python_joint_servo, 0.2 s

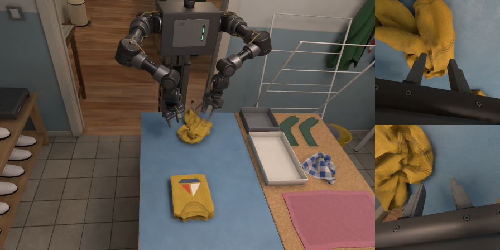R joints 94 27 -112 89 -63 11 130, 558 -192 922, -4 16 -99, 37 -91 -16, 45. L joints 99 7 -116 93 -51 1 111, 542 5 941, 12 -23 -96, 91 41 2, 39. Torso joints 780. Base. Camera 1533 -527 1889, -67 29 -68, 29 95 11
right.servo_j([1.645, 0.469, -1.947, 1.546, -1.108, 0.183, 2.277])
right.gripper.move(0.045)
left.servo_j([1.728, 0.120, -2.025, 1.628, -0.885, 0.019, 1.945])
left.gripper.move(0.039)
torso.move(0.780)
base.move(0.000, 0.000, 0.000)

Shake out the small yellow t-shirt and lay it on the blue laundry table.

right.servo_j([1.604, 0.480, -1.907, 1.554, -1.099, 0.142, 2.448])
right.gripper.move(0.042)
left.servo_j([1.706, 0.105, -2.016, 1.623, -0.879, -0.034, 2.051])
left.gripper.move(0.036)
torso.move(0.779)
